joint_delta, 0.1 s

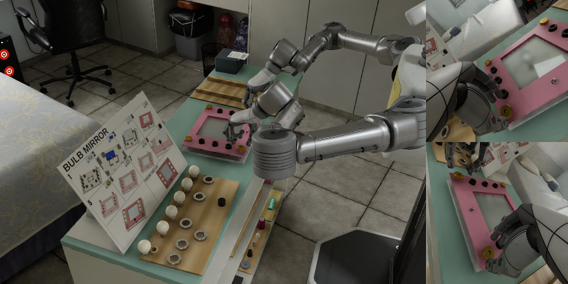R joints 62 57 -62 129 56 -66 44, 578 -95 905, 0 -2 -100, 73 68 -1, 34, tips 14 25 134, 26 76 136, 7 76 136, -11 43 71. L joints 77 60 -84 136 43 -82 102, 570 136 905, 0 -1 -100, -100 -5 0, 34, tips 14 -25 134, 26 -76 135, 7 -76 135, -11 -43 71. Torso joints 634. Base. Camera 243 1255 1740, 29 -76 -59, -93 -36 -1

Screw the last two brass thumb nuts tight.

R539520502426758603108499t500500500m500500500r500500500 L511450509489542375633501t500500500i500499500m500500500r500500499 B500500500
